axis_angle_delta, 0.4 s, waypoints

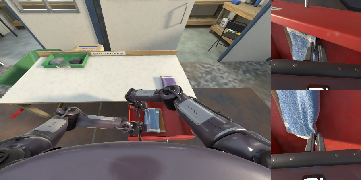R 458 -83 731, 9 -42 -90, 0 91 -42, 4. L 298 -85 730, 19 -45 -87, -1 89 -46, 10. Base. Head 0 54. Camera 128 1 1508, 58 0 -81, 0 -100 0

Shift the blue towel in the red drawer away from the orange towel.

right position: 0.0 0.6 -2.0; rotation: -1.00 -0.09 0.01 1.8; gripper: 0.0
left position: -0.1 0.5 -1.9; rotation: -0.99 0.11 -0.06 0.5; gripper: 0.7
base: 0.0 0.0 0.0
